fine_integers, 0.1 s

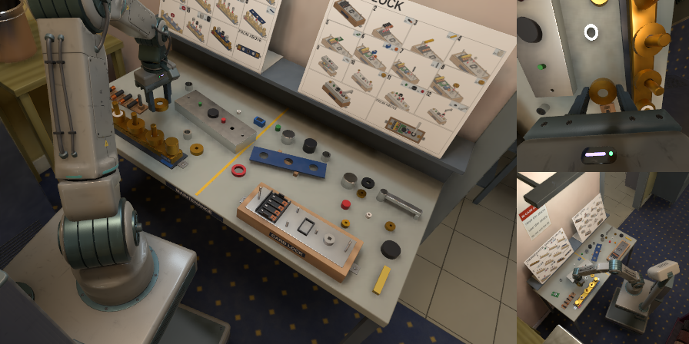R 540 177 79, 0 0 -100, -94 34 0, 49. Base. Camera -171 -319 745, 65 15 -75, 34 -94 11
53962,17703,7944,18013,-25718,6,4880,0,0,0

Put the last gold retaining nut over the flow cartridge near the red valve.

52754,19547,11733,22967,-21410,13,3880,1,0,4
